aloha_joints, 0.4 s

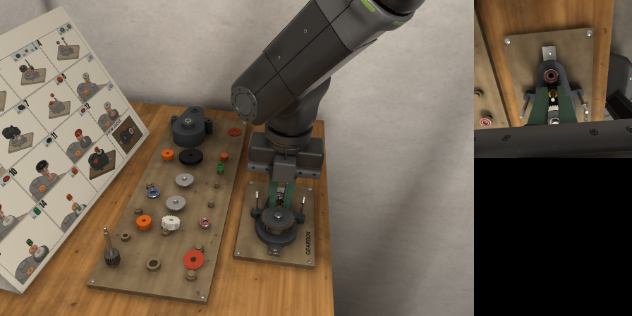R joints -11 40 102 0 39 53, 487 19 32, 0 0 -100, -67 -74 0, 12. Torso joints 495. Camera 128 360 498, 65 -45 -61, -56 -83 2
[-0.197, 0.690, 1.777, 0.000, 0.675, 0.934, 0.11, 0.495]

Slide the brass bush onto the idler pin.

[-0.197, 0.697, 1.776, 0.000, 0.667, 0.933, 0.06, 0.495]
